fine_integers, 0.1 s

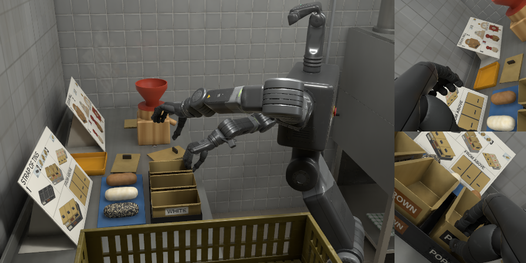R 406 118 78, 26 23 -94, 72 60 35, 1, tips 16 37 124, 22 55 126, 4 52 125, -12 50 121, -27 52 109. L 412 311 336, 43 -4 -90, -79 48 -39, 71, tips 15 -4 125, 21 -90 126, 4 -90 125, -12 -91 122, -27 -92 108. Base. Camera -156 1485 900, 33 -85 -41, -93 -37 1
40608,11770,7785,12551,26804,4956,94,1576,3746,12427,2150,5472,12644,421,5208,12529,-1231,4998,12126,-2662,5150,10907,41155,31132,33587,-14004,23728,-3625,7121,1515,-378,12469,2099,-9000,12560,407,-8997,12528,-1249,-9093,12162,-2724,-9175,10830,0,0,0

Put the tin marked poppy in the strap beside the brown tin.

40548,11689,9286,12550,26784,4983,389,1570,3601,12377,2145,5654,12553,421,5513,12480,-1233,5303,12127,-2668,5513,10861,39232,33158,28907,-13942,23730,-3015,7141,1526,-358,12467,2097,-8956,12555,405,-9013,12530,-1252,-9076,12163,-2735,-9285,10820,0,2,-3
